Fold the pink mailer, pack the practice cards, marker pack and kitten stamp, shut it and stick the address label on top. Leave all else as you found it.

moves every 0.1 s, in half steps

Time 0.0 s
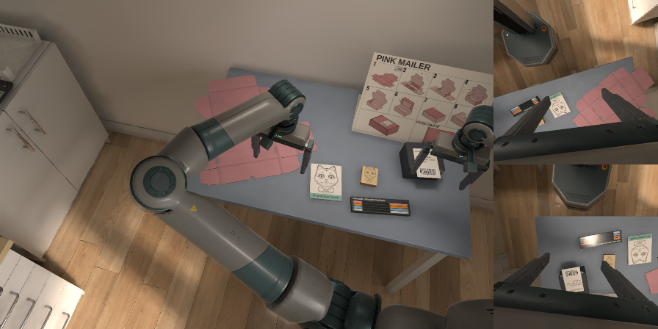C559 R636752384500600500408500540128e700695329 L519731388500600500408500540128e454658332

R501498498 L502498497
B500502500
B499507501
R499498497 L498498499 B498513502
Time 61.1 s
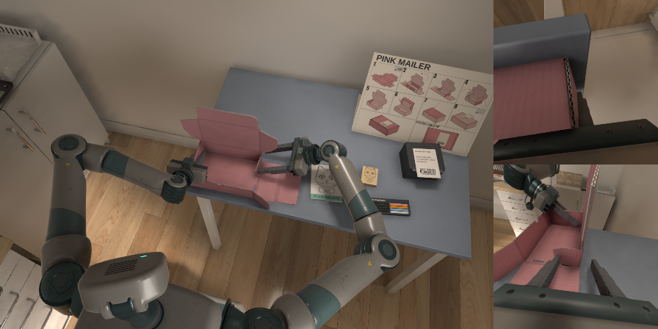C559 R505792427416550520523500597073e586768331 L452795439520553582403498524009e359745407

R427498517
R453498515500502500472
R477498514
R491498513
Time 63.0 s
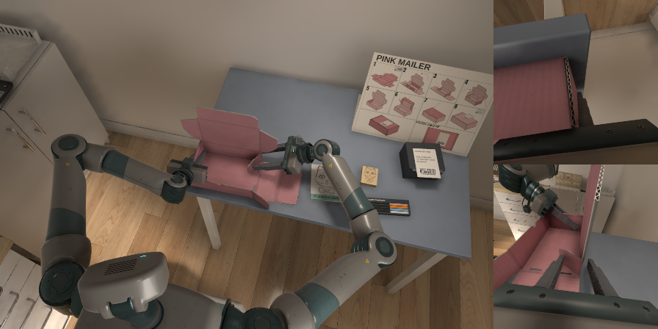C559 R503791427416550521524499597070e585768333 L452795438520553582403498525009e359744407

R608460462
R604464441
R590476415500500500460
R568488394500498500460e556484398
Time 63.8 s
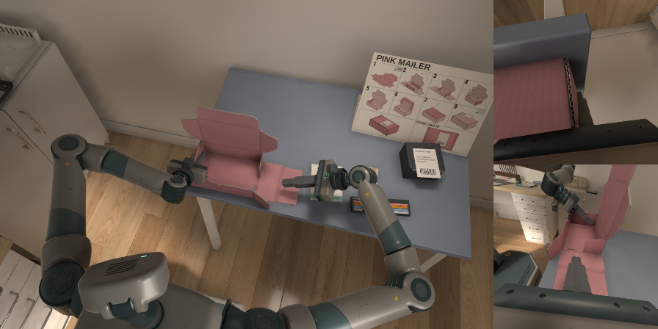C559 R525786398416550521524499597000e601762304 L452795438520553582403498525009e359744407

R482512372
R464518379
R445522393
R420526439
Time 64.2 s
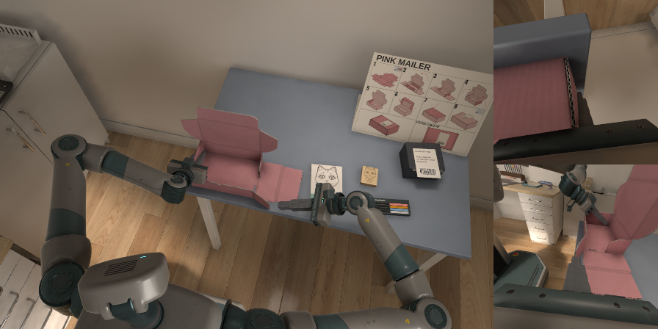C559 R519789379416550521524499597000e606759287 L452795438520553583403498525009e359745407

R407526486e493518526
R425518509e489522543
R455510511
hold
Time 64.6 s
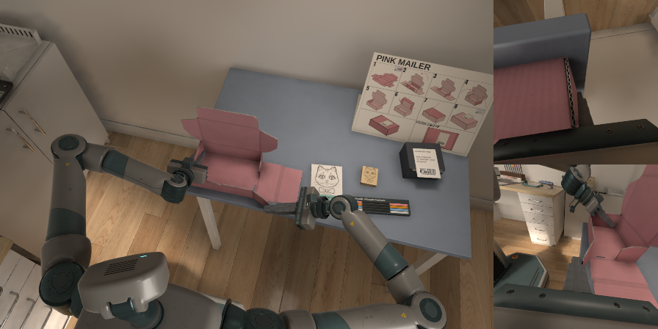C559 R509793379416550521523499597000e604762290 L452795439520553582403498525009e359744407

hold
hold
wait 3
R500498500
hold
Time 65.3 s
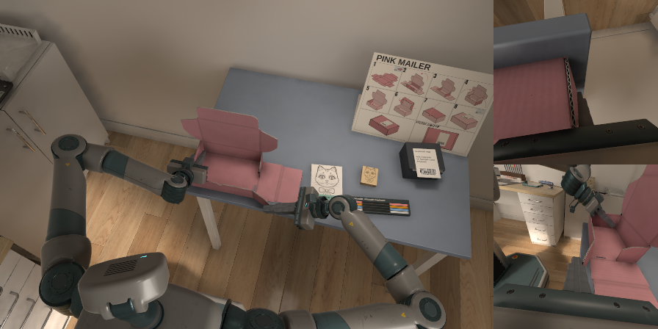C559 R508793379416550521523499597000e604762290 L452795438520553582403498525009e359745407

hold
R504498534
R509498563500500500540
R511498576500500500540
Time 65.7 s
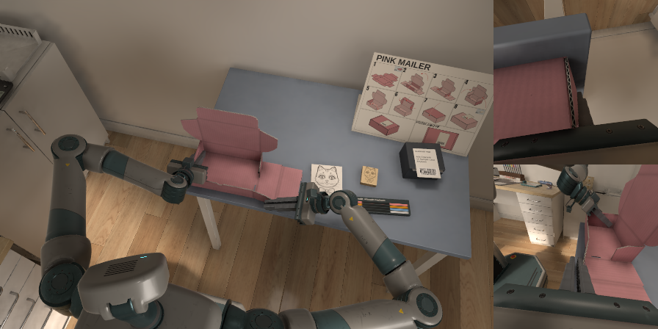C559 R510793385416550521523499597022e603763294 L452795438520553583403498524009e359745407

R506498568500500500540
R488500552500502500538
R468498539
R443498533
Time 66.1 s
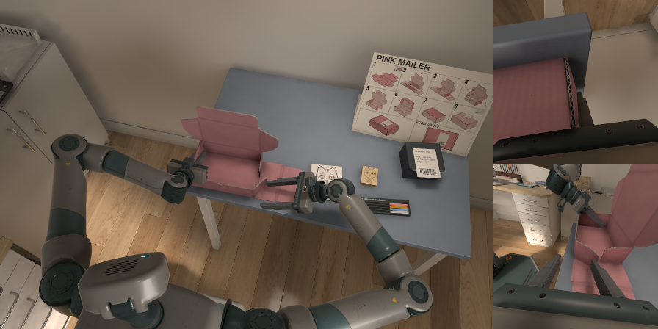C559 R508793394416550521524500597075e601766302 L452795439519553583403498524009e359745407

R427498529
R412498526
R409498523501500498480e472510565
R426498515e478502553
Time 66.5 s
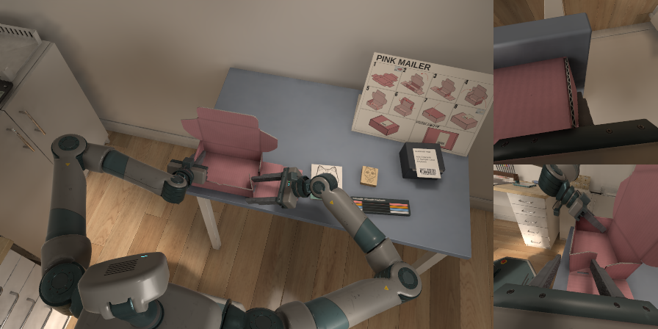C559 R495793398416550521524500597058e597768311 L452795439520553582403498525009e359744407

R451498506500500500460e486502534
R472498496500500500475
R485500490
R492500490
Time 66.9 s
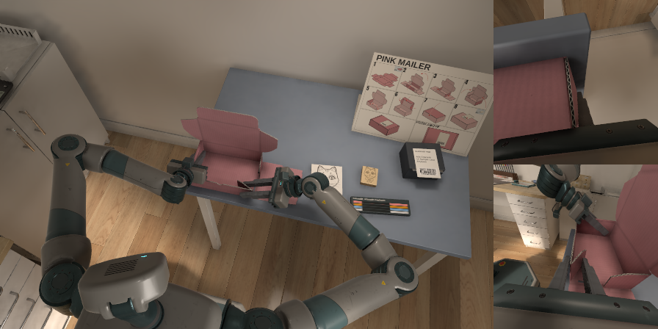C559 R490793398416550521524499597030e595768315 L452795439520553582403498525009e359745407

hold
hold
R499498497500500500483
hold
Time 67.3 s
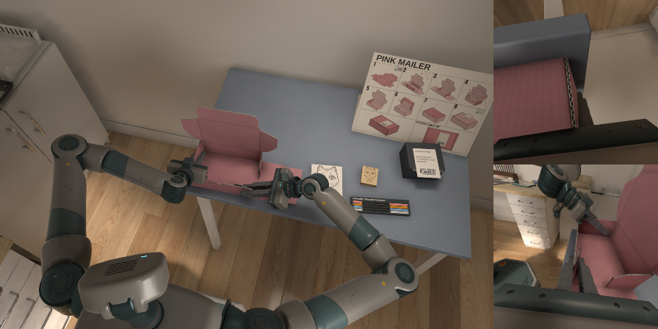C559 R490793397416550521524499597013e595768315 L452795439519553582403498524009e359745407

R498498499
hold
hold
R505498503
R516496505500498500540
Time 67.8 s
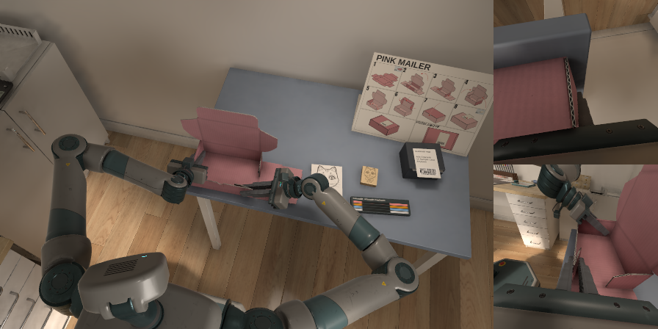C559 R490793397416550521524499597016e595768314 L452795439519553582403498524009e359745407

R537490505500498500540
R562480499500500500539
R591468487
R611458479503498499460
